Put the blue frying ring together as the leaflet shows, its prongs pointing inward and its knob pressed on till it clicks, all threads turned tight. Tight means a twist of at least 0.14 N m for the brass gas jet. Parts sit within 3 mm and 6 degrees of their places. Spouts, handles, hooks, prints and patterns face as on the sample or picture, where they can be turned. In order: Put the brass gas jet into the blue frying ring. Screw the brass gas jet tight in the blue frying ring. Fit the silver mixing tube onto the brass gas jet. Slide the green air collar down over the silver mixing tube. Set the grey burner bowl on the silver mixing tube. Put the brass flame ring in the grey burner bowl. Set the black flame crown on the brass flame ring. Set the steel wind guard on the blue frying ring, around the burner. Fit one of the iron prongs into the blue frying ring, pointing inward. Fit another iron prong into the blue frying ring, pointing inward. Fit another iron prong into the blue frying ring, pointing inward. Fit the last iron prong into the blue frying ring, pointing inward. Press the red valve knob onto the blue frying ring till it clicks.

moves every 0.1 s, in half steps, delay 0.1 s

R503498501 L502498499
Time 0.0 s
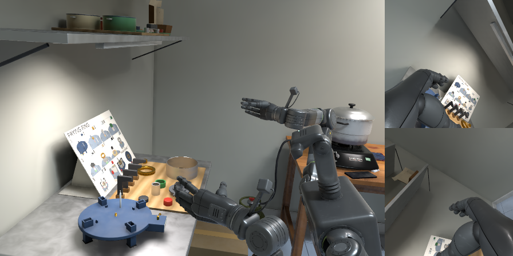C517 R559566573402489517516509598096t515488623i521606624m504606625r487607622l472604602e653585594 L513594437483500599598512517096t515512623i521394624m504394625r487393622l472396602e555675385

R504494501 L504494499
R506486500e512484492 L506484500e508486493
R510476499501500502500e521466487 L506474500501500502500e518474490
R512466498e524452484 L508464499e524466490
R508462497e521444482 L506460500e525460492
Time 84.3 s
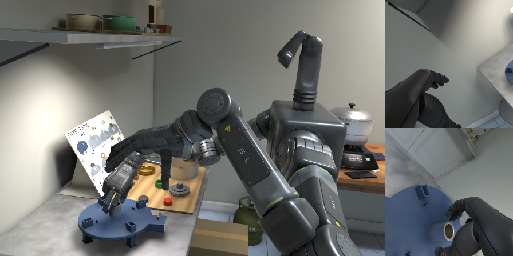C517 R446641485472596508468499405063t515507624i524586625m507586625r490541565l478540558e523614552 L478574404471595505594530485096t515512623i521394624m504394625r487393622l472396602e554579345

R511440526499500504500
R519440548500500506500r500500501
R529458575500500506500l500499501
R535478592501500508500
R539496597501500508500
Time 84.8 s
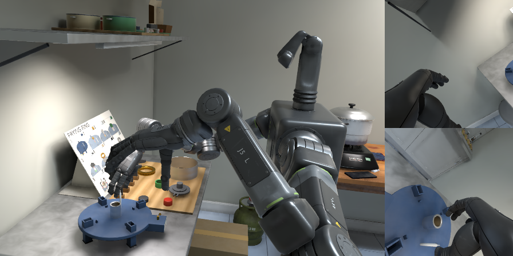C517 R450628495468594508468497405063t515507624i524586625m507586625r490540566l479539559e524611561 L478574404471595505594530485096t515512623i521394624m504394625r487393622l472396602e554579345

R538508595503500508500
R536516595503500508500
R536520595503500508500
R536522595502500506500
R536524595503500503500
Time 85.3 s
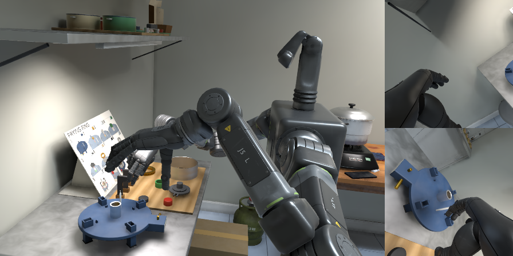C517 R459630520461591510468496405063t515507624i524586625m507586625r490540566l479539560e540615581 L479574404470595505594530485096t515512623i521394624m504394625r487393622l472396602e554580345

R535524594
R536526595503500501500
R535528594
R532532590502500499500
R532536590
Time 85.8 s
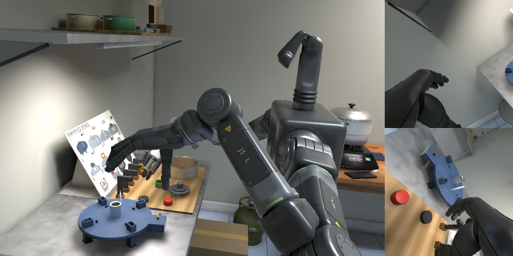C517 R469637545458590512468498405063t515507624i524586625m507586625r490540566l479539560e560614597 L479574404470595505594530485096t515512623i521394624m504394625r487393622l472396602e554580345

R530542583503500497500
R525546570
R517544547
R509538526
R504526511
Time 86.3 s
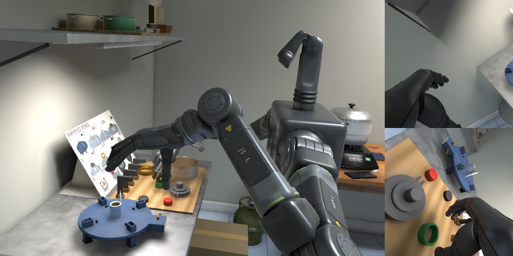C517 R476648565460591513468499405063t515507624i524586625m507586625r490540566l479539560e573611604 L479574404470595505594530485096t515512623i521394624m504394625r487393622l472396602e554580345

hold
R500502500
hold
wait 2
R498500501
R497500499
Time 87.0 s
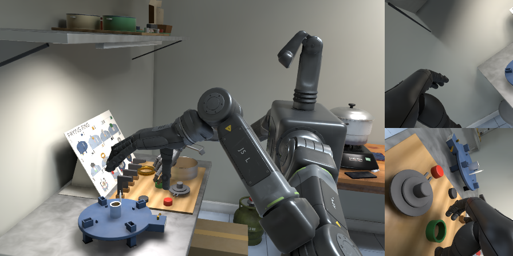C517 R476652566460591513468499405063t515507624i524586625m507586625r490540566l479539560e575612603 L479574404470595505594530485096t515512623i521394624m504394625r487393622l472396602e554580345

hold
hold
hold
R500506500t500506500i500494500m500495500
R500514500500502500500
R500520500t500505500i500495500m500495500
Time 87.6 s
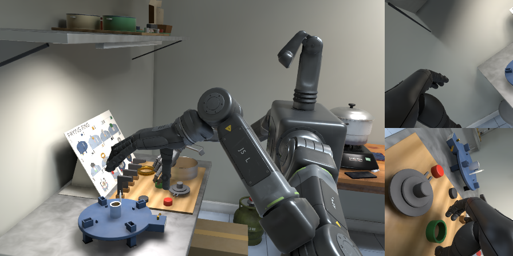C517 R476653566460591513468500405057t515510624i524582625m507583625r490540566l479539560e574612603 L479574404470595505594530485096t515512623i521394624m504394625r487393622l472396602e554580345

R500520500t500504500i500495500m500495500
R500518500t499504500i500495500m500495500
R500514500t499504500i500495500m500495500
R502508499t500504500i500495500m500495500
R500504500502500499500t500499500i500496500m500495500
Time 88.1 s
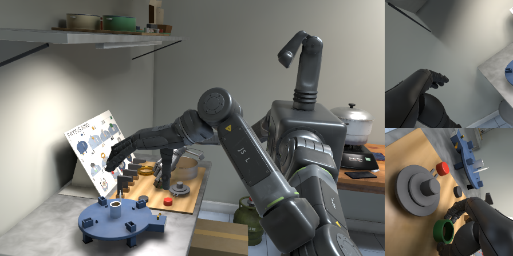C517 R476658566460591513467500406044t515516624i524575625m506575625r490540566l479539560e575614602 L479574404470595505594530485096t515512623i521394624m504394625r487393622l472396602e554580345

Rt500501500i500501500m499500500
R501500502t501508499i500498500m500498499r500500499l500501499
Rt501516497i499495499m500496498r500500497l501500497
Rt501518497i499492499m500493498l501500497
Rm500492498r500500497l501501497
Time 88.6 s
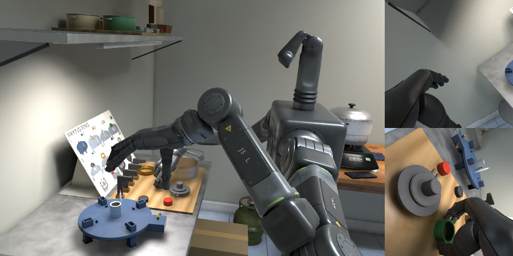C517 R476658566460591514467500406041t515518624i524574625m506574625r490540564l479539558e575614602 L479574404470595505594530485096t515512623i521394624m504394625r487393622l472396602e554580345

Rt501516497i499490498m500490498r500500497l501501497
R500498500r500500497
R499486496r500500497l500500498
R494470489
R487458469t501517497r500501497l500500498
R479452446
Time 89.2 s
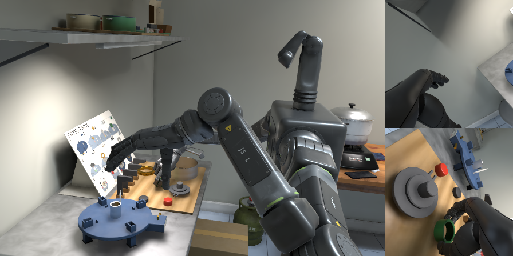C517 R476655565460591514467501406040t515518624i524573625m506574625r490540560l479540554e574613602 L479574404470595505594530485096t515512623i521394624m504394625r487393622l472396602e554580345

R473452429
R469452418r500501498l500501499
R468454411
R469456413
R469458413498500501500r499502499l500501499
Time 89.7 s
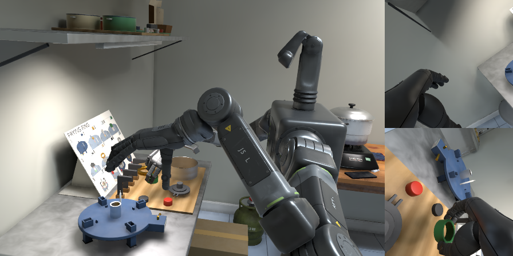C517 R469643546460591514467501406040t515518624i524573625m506574625r490541556l478541552e560615596 L479574404470595505594530485096t515512623i521394624m504394625r487393622l472396602e554580345

R467458412
R467460414
R469458413
R469460413
R469462413
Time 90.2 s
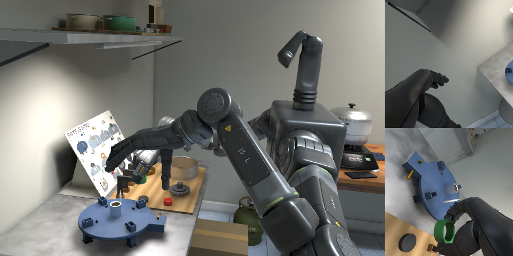C517 R460632522460591514467500406040t515518624i524573625m506574625r490543556l478542551e541615582 L479574404471595505594530485096t515512623i521394624m504394625r487393622l472396602e554580345

R468464411
R468468411
R468480411
R469494413
R474518427498500501500
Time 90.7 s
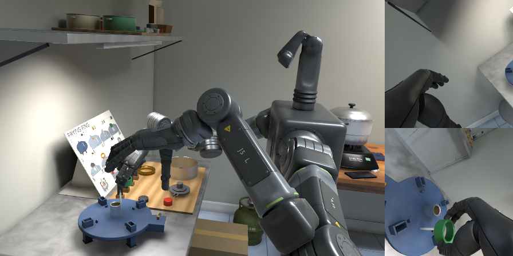C517 R451624498460591514467500406040t515518624i524573625m506574625r490543556l478542551e525611564 L478574404471595505594530485096t515512623i521394624m504394625r487393622l472396602e554580345

R483538447
R492542473
R497534492
R500518500
hold
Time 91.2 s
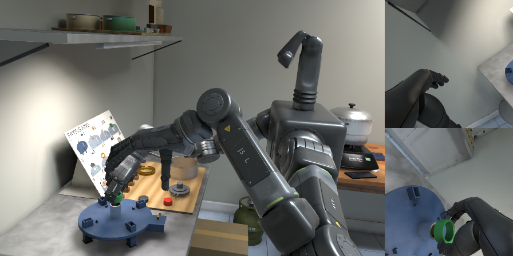C517 R446632485460591514467500406040t515518624i524573625m506574625r490543556l478542551e523612553 L478574404471595505594530485096t515512623i521394624m504394625r487393622l472396602e554579345

R503498501
hold
hold
hold
hold
R504496505
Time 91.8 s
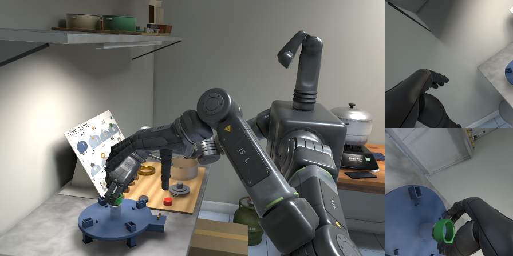C517 R446633485460591513467500406040t515518624i524573625m506574625r490543556l478542551e523613553 L479574404471595505594530485096t515512623i521394624m504394625r487393622l472396602e554579345

hold
hold
hold
R501500502
R503502501
R503504501
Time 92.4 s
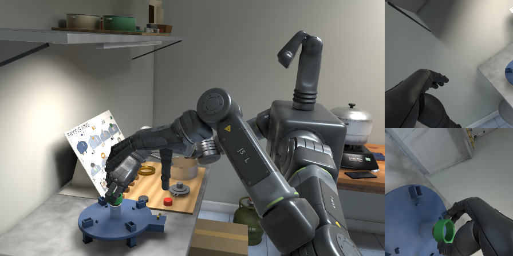C517 R446633485460591513467500406040t515518624i524573625m506574625r490543556l478542551e523613554 L479574404471595505594530485096t515512623i521394624m504394625r487393622l472396602e554579345

R503504501
R503506501
R503508501
R501508502
R501508502
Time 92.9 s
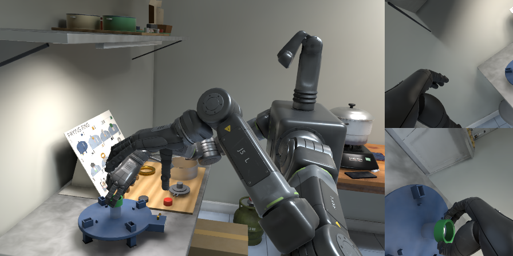C517 R446635485460591513467500406040t515518624i524573625m506574625r490543556l478542551e524614554 L479574404471595505594530485096t515512623i521394624m504394625r487393622l472396602e554579345

R503508501
R503508501
R503508501
R503510501
R503510501
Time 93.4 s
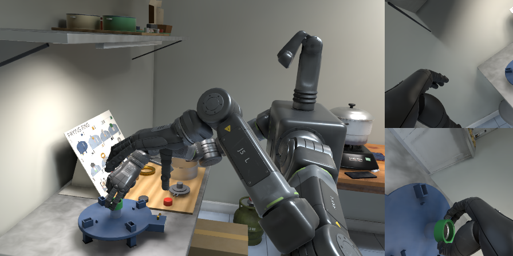C517 R446638485460591513467500406040t515518624i524573625m506574625r490543556l478542551e524615554 L479574404471595505594530485096t515512623i521394624m504394625r487393622l472396602e554579345

R501508502
R501508502
R503508501
R503508501
R501508502
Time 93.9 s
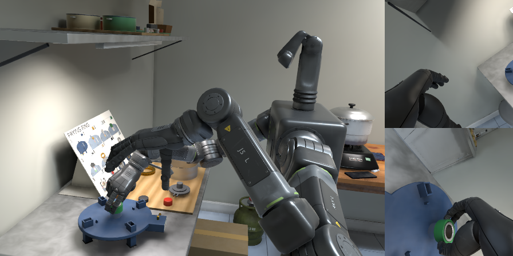C517 R447641485460591513467500406040t515518624i524573625m506574625r490543556l478542551e525616553 L479574404471595505594530485096t515512623i521394624m504394625r487393622l472396602e554579345

R501508502
R503508501
R503508501
R501510504
R501510504
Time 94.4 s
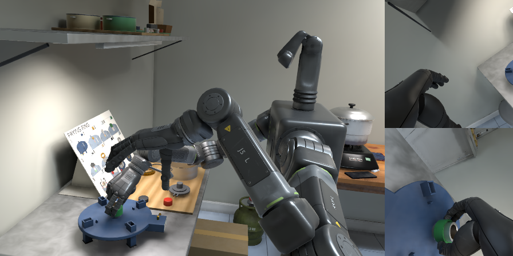C517 R447644485460591513467500405040t515518624i524573625m506574625r490543556l478542551e526618553 L479574404471595505594530485096t515512623i521394624m504394625r487393622l472396602e554579345

R503508501
R503508501
R503508501
R501506502
hold
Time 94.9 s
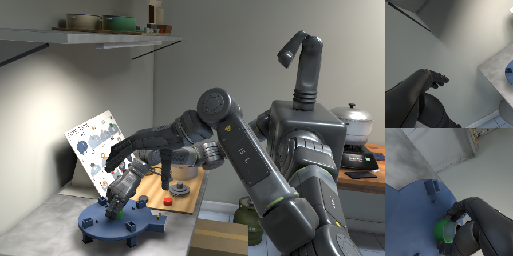C517 R447647485460591513467499406040t514518624i524573625m506574625r490543556l478542551e527619553 L479574404471595505594530485096t515512623i521394624m504394625r487393622l472396602e554579345

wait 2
Rt500509499i500496500m500495499
Rt501500500i500500501m500499500
Rt500499500i500501500m500501500
Rt500499500i500502500m500502500
Rt500499500i500503500m500503500
R501502502502500499500t500498500i500504500m500503500
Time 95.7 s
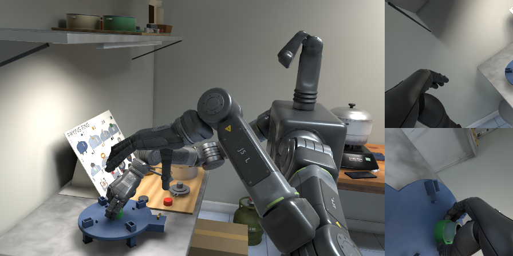C517 R447647485460591513467499406044t514515624i524573625m506575625r490543556l478542551e527619553 L479574404470595505594530485096t515512623i521394624m504394625r487393622l472396602e554579345

Rt501495500i500509500m500506500r500498504l500499503
Rt501497500i500510500r500499504
Ri501510500r500498507l501498506
Ri501507500r500500504l501499503
R503492501r500501503l500500503
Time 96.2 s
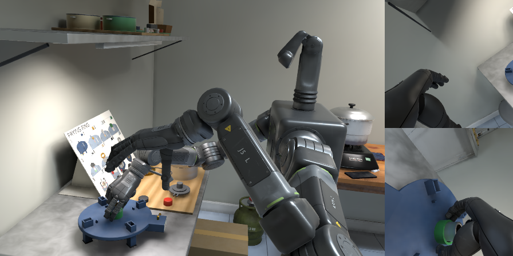C517 R447647485460591514467500406055t515511624i523582625m506581625r490541560l478540555e527619553 L479574404470595505594530485096t515512623i521394624m504394625r487393622l472396602e554579345

R503476501r500500502l500500502
R505454507500498500500i500499500r500500502
R509436514498496501500i500496500
R525438536498490501500r500499501l501500501
R546458564497480503500i500497500
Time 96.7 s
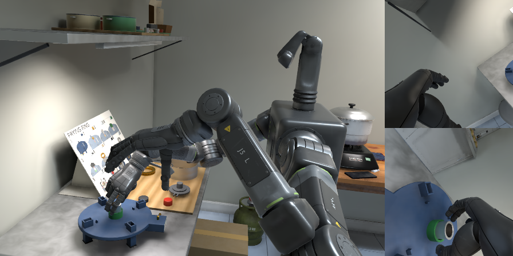C517 R447639486460591513469500405057t515511624i524584625m506582625r490541564l478540558e525616555 L478574404471595505594530485096t515512623i521394624m504394625r487393622l472396602e554579345

R559482583498472505500r500499501
R564492590498466505500l500499501
R562496586501464502500e552502575
R558498579503464497500
R554500574504464494500
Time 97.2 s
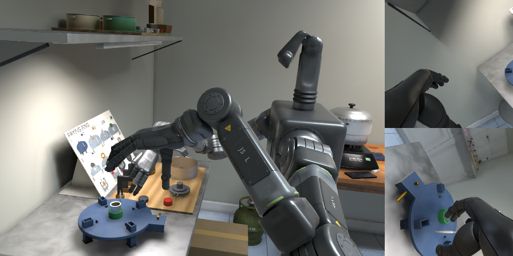C517 R462632506455589501494498400055t515511624i524582625m506582625r490540566l478539560e537616576 L479574404470595505594530485096t515512623i521394624m504394625r487393622l472396602e554579345

R551502573506464492500
R548502570509466488500
R546500569510468486500
R545500567510468481500
R542502564510470480500
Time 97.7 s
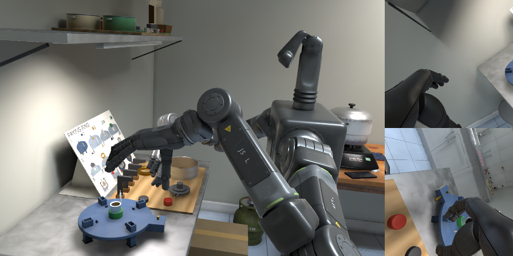C517 R475632524463593493525503403055t515511624i524582625m506582625r490540566l478539560e544611589 L479574404470595505594530485096t515512623i521394624m504394625r487393622l472396602e554580345

R541504562512472479500
R541506562511472477500
R541508562510472475500
R544512563510474475500e502472518
R543520561511476477500e505462526
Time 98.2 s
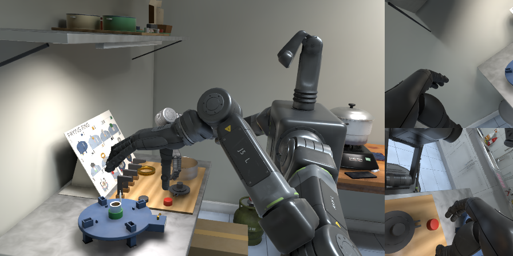C517 R487634540483598495551504414055t515511624i524582625m506582625r490540566l478539560e545606593 L479574404470595505594530485096t515512623i521394624m504394625r487393622l472396602e554580345

R540528558510478480500e508460527
R531534546507484483500e505470520
R518534527505490490500e503484509
R508524512
R503510503499498498500
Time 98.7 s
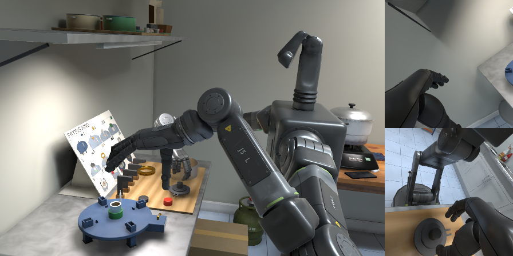C517 R497642553500600500565500424055t515511624i524582625m506582625r490540566l478539560e547598599 L479574404470595505594530485096t515512623i521394624m504394625r487393622l472396602e554580345

hold
R500498500500500500500
hold
R501502502t500505500i500495500m500495500
R501508502
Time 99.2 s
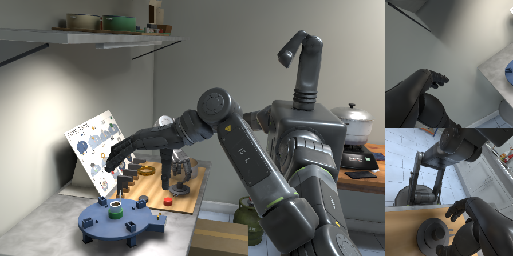C517 R497643554501600500566500425055t515511624i524582625m506582625r490540566l478539560e547598599 L479574404471595505594530485096t515512623i521394624m504394625r487393622l472396602e554580345

R500512500t500505500i500495500m500495500
R500514500t500504500i500495500m500495500
R502516499t500504500m500495500
R502518499t500504500i500496500m500495500
R500518500501500502500t500504500i500496500m500495500
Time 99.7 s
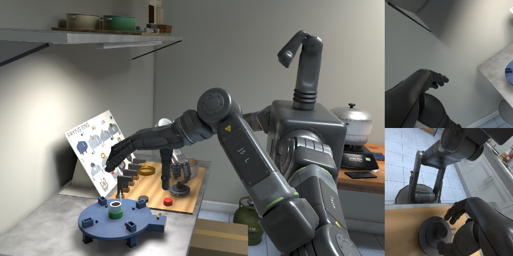C517 R497647554501600500566500425040t515518624i524574625m506573625r490540566l478539560e548600598 L479574404471595505594530485096t515512623i521394624m504394625r487393622l472396602e554580345

R501518502t500504500i500496500m500495500
R501516502t500504500i500496500m500495500
R500514500t500504500i500496500m500495500
R500508500t500504500i500496500m500495500
Rt500504500i500496500m500495500
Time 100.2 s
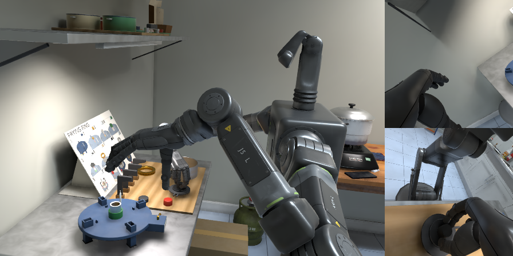C517 R497651553500600501566501425027t515524624i524567625m506565625r490540566l478539560e548602597 L479574404470595505594530485096t515512623i521394624m504394625r487393622l472396602e554580345

Rt500504500i500496500m500495500
Rt499500500i500496500m500499499
Ri500495500m500500499
Rt500507498i500498499m500496498
Rt502518495i499495498m499491497r500500498l501501498
Rt503523493i498492497m499489496r500500497
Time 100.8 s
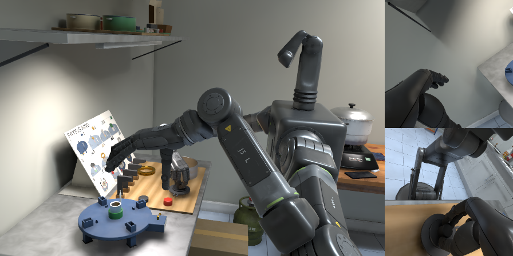C517 R497652553500600501566501425021t515526624i524562626m506562625r490540566l478539560e548602597 L479574404470595505594530485096t515512623i521394624m504394625r487393622l472396602e554580345

Rr500500497l501501497
Rt502520494r500500497
Rr500500497l500500498
Rr500500497l500500498
hold
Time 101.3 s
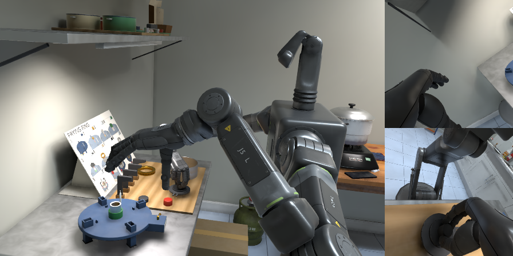C517 R497652553500600501566501425018t515528624i523562625m506560625r490540561l479540556e548602597 L479574404471595505594530485096t515512623i521394624m504394625r487393622l472396602e554580345

Rr500501497l500501498
hold
R500500500r500501498l500501498
R499500498
Rt501520494i499491497r500501498l500501498
hold
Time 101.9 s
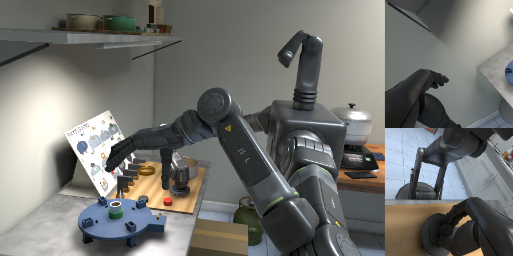C517 R497652553500600501566501425018t516528624i523562625m506560625r490541558l478541552e548602597 L479574404470595505594530485096t515512623i521394624m504394625r487393622l472396602e554580345

hold
R503482501
R502462499500502500500
R496442495498506501500t501521493r499501500
R490432489500512500500t501524492i498489496m500489495
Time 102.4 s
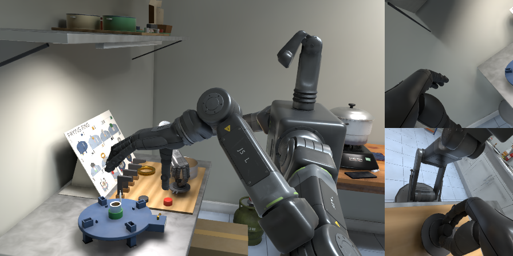C517 R497647553500600501565500424018t515528624i524562625m506561625r490542556l478542551e548601598 L478574404471595505594530485096t515512623i521394624m504394625r487393622l472396602e554580345

R484444478500522500500t502527491i498488496m500487495
R476462468500532500500t502528490i498487495m500487494
R475474464500536500500m499486494
R475478466498536501500e493494498
R476480468498536501500e496494501
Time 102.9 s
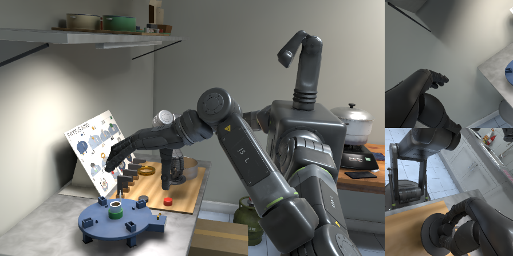C517 R491636545500600501544500410017t515529624i524562625m506561626r489543556l478542551e545598597 L478574404471595505594530485096t515512623i521394624m504394625r487393622l472396602e554580345

R477482472500538500500e498496501
R479482471500538500500
R479484471500536500500
R481484471498536501500
R482484473499538503500
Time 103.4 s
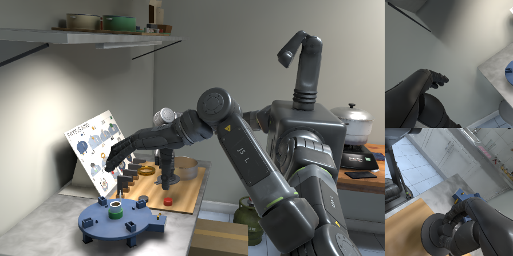C517 R485633537501600500511500401017t515529624i524562625m505560626r489543556l478542551e544598597 L479574404471595505594530485096t515512623i521394624m504394625r487393622l472396602e554580345

R481486475501538502500
R481486475500536500500
R482486474500536500500
R483486476500536500500
R483486476498538501500
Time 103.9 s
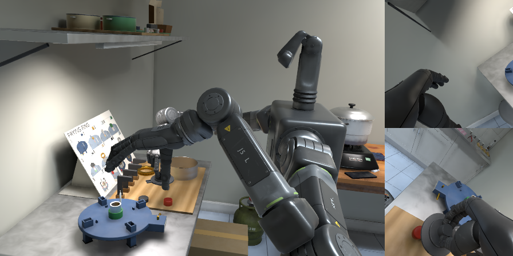C517 R479630530501600500476501403017t515529624i524562625m505560626r489543556l478542551e544598597 L478574404471595505594530485096t515512623i521394624m504394625r487393622l472396602e554580345

R483488476498538501500
R483488476500536500500
R482486474500536500500
R482486474501538502500
R483488476500538500500e487492492
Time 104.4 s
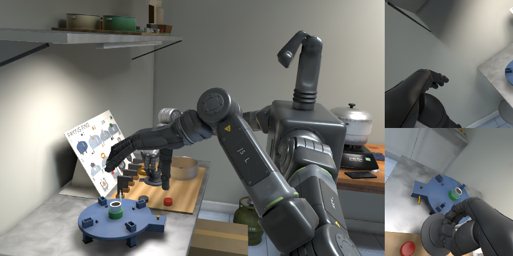C517 R474628523501600500445500417017t515529624i524562625m505560626r489543556l478542551e542598595 L478574404471595505594530485096t515512623i521394624m504394625r487393622l472396602e554580345

R484488478500538500500
R483486476500536500500
R483488476500536500500
R483486476498538501500
R483486476498538501500
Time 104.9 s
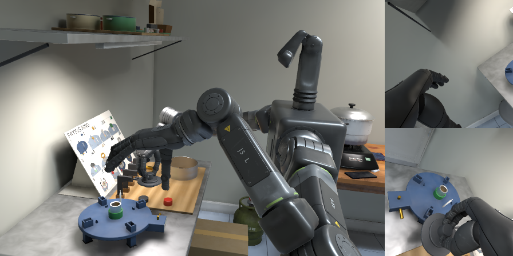C517 R469626517501600500420501440017t515529624i524562625m505560626r489543556l478542551e537597591 L478574404471595505594530485096t515512623i521394624m504394625r487393622l472396602e554580345

R484488478500536500500
R484488478500536500500
R483488476500538500500
R482486474500538500500
R481486475501536502500
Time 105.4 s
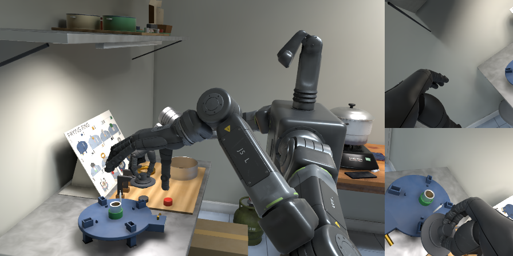C517 R464623510501600499404501472017t515529624i524562625m505560626r489543556l478542551e529597582 L478574404471595505594530485096t515512623i521394624m504394625r487393622l472396602e554580345

R481488477501536502500
R483488476500538500500
R482488474500538500500
R482488473500536500500
R479490471500536500500e469486443
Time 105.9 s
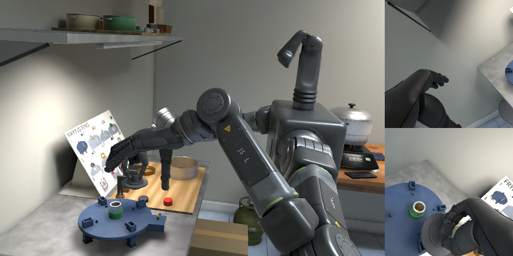C517 R458621503500600499400500506017t515529624i524562625m505560626r489543556l478542551e521597569 L478574404471595505594530485096t515512623i521394624m504394625r487393622l472396602e554580345

R479490471500536500500e470484441
R478490469500536500500e473484437
R478492468500536500500e475476435
R475494466500536500500e475466435
R475496466500536500500e480472431
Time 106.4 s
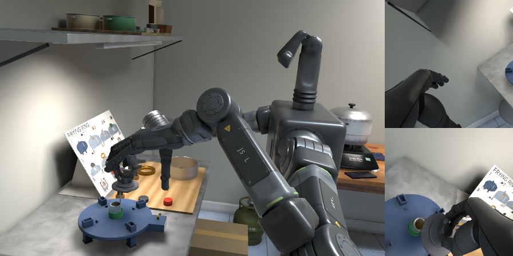C517 R452620494501600499408501539017t515529624i524562625m505560626r489543556l478542551e514593553 L478574404471595505594530485096t515512623i521394624m504394625r487393622l472396602e554579345

R478504468500534500500e485482429
R479510471501530502500e490482436
R487518481501520502500e495486457
R495516491499510503500e496490478
R499510498
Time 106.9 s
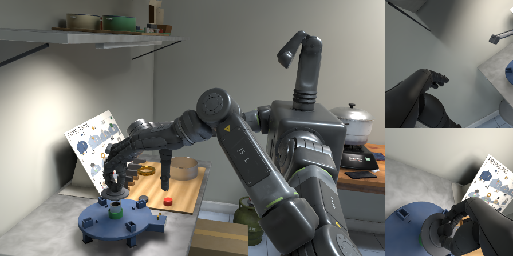C517 R446624486500600499421501561017t515529624i524562625m505560626r489543556l478542551e510587537 L478574404471595505594530485096t515512623i521394624m504394625r487393622l472396602e554579345

R503500501500500500500
Ri497486495
R503494501
hold
R504498501502504499500
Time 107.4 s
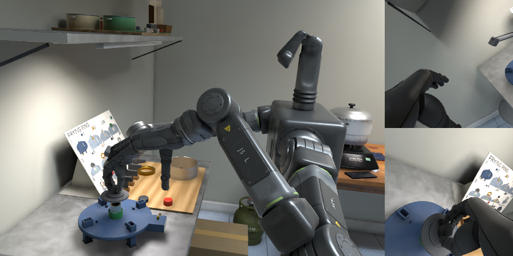C517 R446625486500600499421501562017t515529624i524562625m505560626r489543556l478542551e510587536 L478574404471595505594530485096t515512623i521394624m504394625r487393622l472396602e554579345

R504502501504508499500e498490484
R504502499504510499500
R504502499504510501500e498486482
R506504500
R503504503e497488497
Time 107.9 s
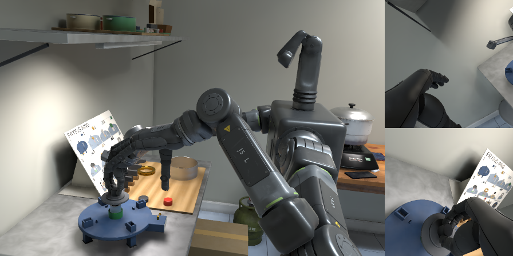C517 R446627485501600503426499567017t515529624i523562625m505560626r489543556l478542551e510585533 L478574404471595505594530485096t515512623i521394624m504394625r487393622l472396602e554579345

R503506503e497488499
R501506504e497490499
R503506503e497490499
R503508503e497490499
R501496504e501506497
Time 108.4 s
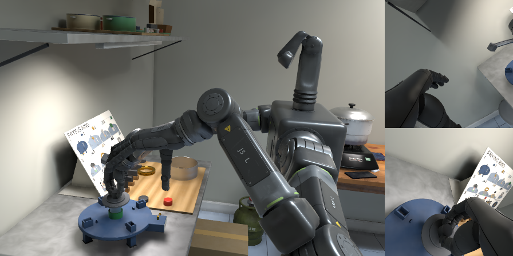C517 R446629485500600503426498567017t515528624i523562625m505560625r489543556l478542551e509583534 L479574404471595505594530485096t515512623i521394624m504394625r487393622l472396602e554579345

R501494504e501508496
hold
hold
hold
hold
